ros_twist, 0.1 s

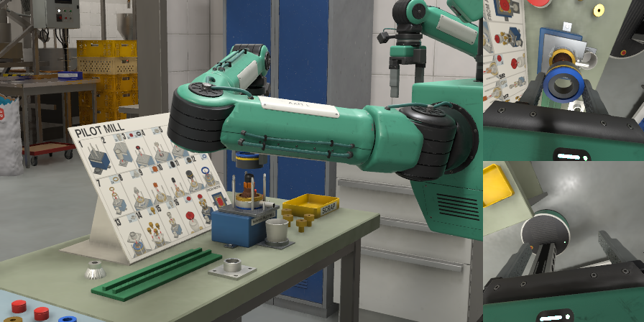R 418 -284 304, 0 0 -100, 0 -100 0, 110. L 476 267 188, 0 0 -100, -98 -18 0, 59. Camera -549 1366 440, 68 -71 -17, -72 -69 0

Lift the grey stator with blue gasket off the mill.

right_twist: {linear: {x: 0.000, y: 0.000, z: 0.000}, angular: {x: 0.00, y: 0.00, z: 0.00}}
right_gripper: {position: 0.110}
left_twist: {linear: {x: -0.164, y: 0.133, z: -0.011}, angular: {x: 0.01, y: 0.00, z: 0.12}}
left_gripper: {position: 0.049}
